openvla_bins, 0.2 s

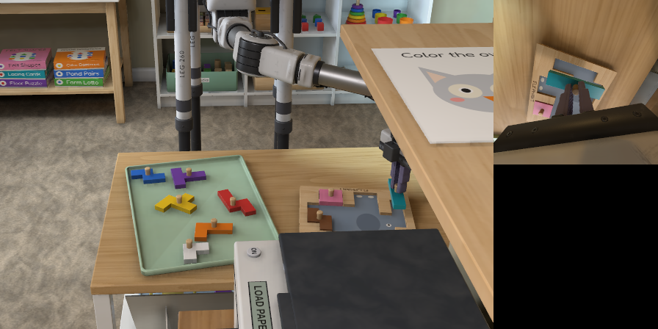R 343 47 1543, -1 87 50, 47 44 -76, 12. Base. Camera 903, 1 -87 -50

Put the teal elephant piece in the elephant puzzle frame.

134 135 134 128 129 130 0 128 128 128
